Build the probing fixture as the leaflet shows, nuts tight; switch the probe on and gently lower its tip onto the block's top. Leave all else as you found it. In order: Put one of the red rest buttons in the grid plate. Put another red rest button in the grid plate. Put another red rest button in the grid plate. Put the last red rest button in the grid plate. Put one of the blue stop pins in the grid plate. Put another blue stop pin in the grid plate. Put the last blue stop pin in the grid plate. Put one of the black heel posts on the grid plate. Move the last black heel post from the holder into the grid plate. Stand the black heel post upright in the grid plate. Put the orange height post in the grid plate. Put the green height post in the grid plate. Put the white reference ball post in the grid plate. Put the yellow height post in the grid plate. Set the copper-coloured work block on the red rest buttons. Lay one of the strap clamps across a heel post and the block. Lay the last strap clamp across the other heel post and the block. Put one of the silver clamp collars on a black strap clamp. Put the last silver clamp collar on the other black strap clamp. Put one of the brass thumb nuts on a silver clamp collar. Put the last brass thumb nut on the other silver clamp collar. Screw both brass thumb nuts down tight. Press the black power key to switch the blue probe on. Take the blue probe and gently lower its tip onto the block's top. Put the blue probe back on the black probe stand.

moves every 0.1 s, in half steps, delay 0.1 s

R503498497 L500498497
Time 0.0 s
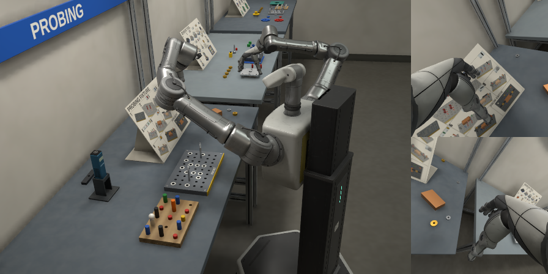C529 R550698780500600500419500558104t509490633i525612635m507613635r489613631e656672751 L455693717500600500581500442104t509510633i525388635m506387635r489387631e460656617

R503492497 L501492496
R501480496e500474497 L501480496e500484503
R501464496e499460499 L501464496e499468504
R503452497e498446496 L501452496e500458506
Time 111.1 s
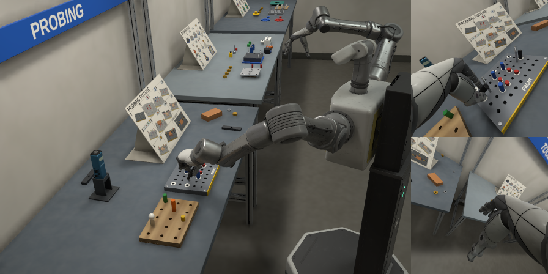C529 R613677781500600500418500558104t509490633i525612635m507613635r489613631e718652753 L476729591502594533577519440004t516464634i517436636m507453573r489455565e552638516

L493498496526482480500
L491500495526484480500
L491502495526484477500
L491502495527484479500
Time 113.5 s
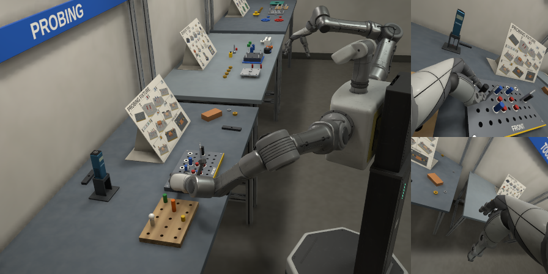C529 R613677781500600500418500558104t509490633i525612635m507613635r489613631e718652753 L469736591517551584598497482004t516464634i517436636m507453573r489455565e547660507

L503508500
L503506500
L503506500
L503508500
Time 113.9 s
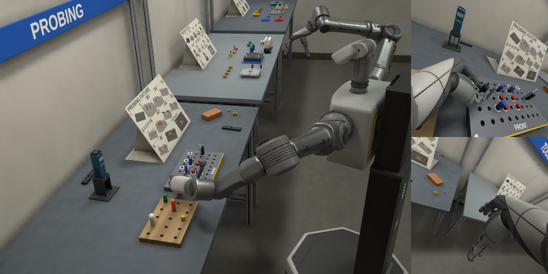C529 R613677781500600500418500558104t509490633i525612635m507613635r489613631e718652753 L469738591517551584598497482004t516464634i517436636m507453573r489455565e547664506

L504510498
L504510498
L501510499
hold
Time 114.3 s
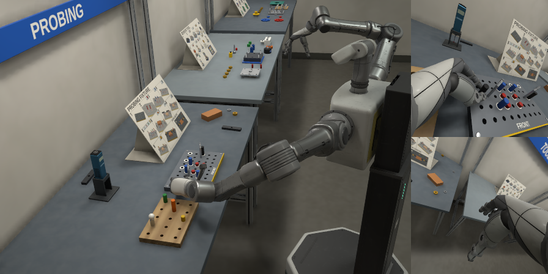C529 R613677781500600500418500558104t509490633i525612635m507613635r489613631e718652753 L469741591517551584598497482004t516464634i517436636m507453573r489455565e547667505

L503500500
hold
hold
hold
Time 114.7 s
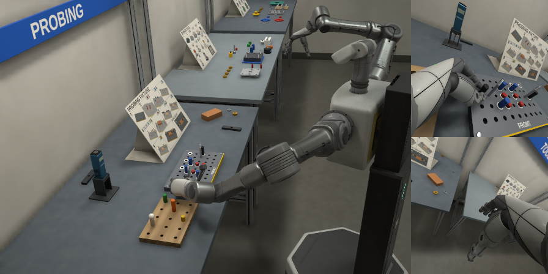C529 R613678781500600500418500558104t509490633i525612635m507613635r489613631e718652753 L469741591517551584598497482004t516464634i517436636m507453573r489455565e547668504

Lt501498499i500502499
Lt500499500i500500501
Lt500501500i500499500
hold
